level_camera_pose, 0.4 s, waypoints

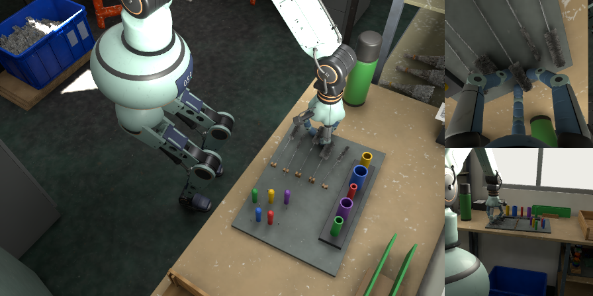R 208 879 679, 0 100 -1, 1 1 100, 27, tips 0 -21 146, 20 12 146, -17 9 145. Base. Camera 905, -6 80 59, 100 8 0
R552720420500600499501501600027t500500500i500500500m500500500 B500500500

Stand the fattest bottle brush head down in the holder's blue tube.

R552718420500600499501501600036t500496502i503501500m495504501
